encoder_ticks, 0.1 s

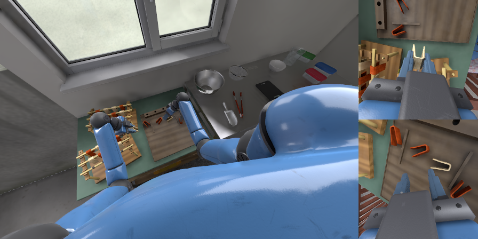R joints 1 14 89 27 -92 -26, 556 -122 129, 17 46 -87, 52 -80 -32, 43. L joints -3 11 110 22 -110 -85, 503 118 207, 13 -36 -92, -98 10 -18, 23. Torso joints 768. Base. Camera 92 -26 877, 47 -19 -86, -38 -92 0
2060,2203,3066,2360,996,1747,43,2019,2168,3303,2300,791,1077,23,768,0,0,2048

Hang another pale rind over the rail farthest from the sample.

2071,2217,3041,2316,982,1822,43,2060,2092,3419,2243,789,1068,20,768,0,0,2048
